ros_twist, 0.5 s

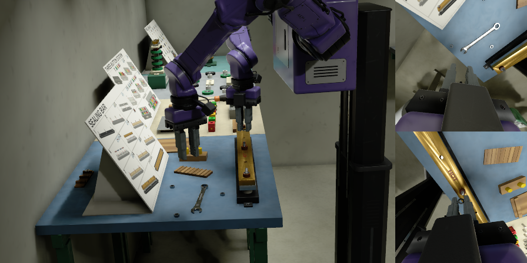R 246 -14 141, 0 0 -100, 91 -42 0, 15. L 420 260 171, 0 0 -100, -86 -50 0, 26. Base. Camera 412 1569 655, -1 -95 -31, -100 4 -6

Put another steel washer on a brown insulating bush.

right_twist: {linear: {x: 0.005, y: -0.008, z: -0.009}, angular: {x: 0.00, y: 0.01, z: 0.00}}
right_gripper: {position: 0.013}
left_twist: {linear: {x: 0.000, y: 0.000, z: 0.000}, angular: {x: 0.00, y: 0.00, z: 0.00}}
left_gripper: {position: 0.026}
cmd_vel: {linear: {x: 0.000, y: 0.000}, angular: {z: 0.000}}
